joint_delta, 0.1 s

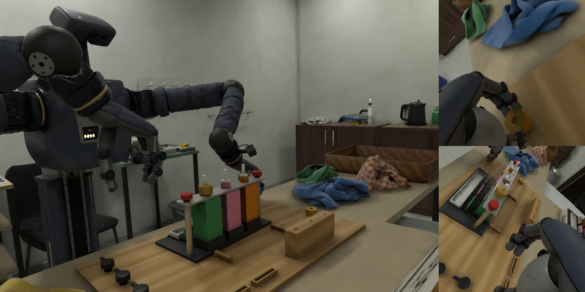R joints 98 51 -89 82 122 -74 -52, 568 -226 1028, 0 0 -100, 17 99 0, 50, tips 15 14 124, 23 79 126, 6 79 125, -10 41 66, -21 39 59. L joints 99 44 -123 112 67 -95 151, 477 294 842, 0 0 -100, -18 -98 0, 24, tips 14 -26 124, 24 -66 125, 6 -65 125, -10 -40 59, -21 -40 54. Torso joints 647. Base. Camera 1003 -551 1153, -60 79 -14, 80 60 -5

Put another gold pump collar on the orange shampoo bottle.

R500500500500500500499501t500500500i500500500m500500500r500500499l500500500 L528493526506534464494485t504472491i498515495m499511495r500499498l500499498
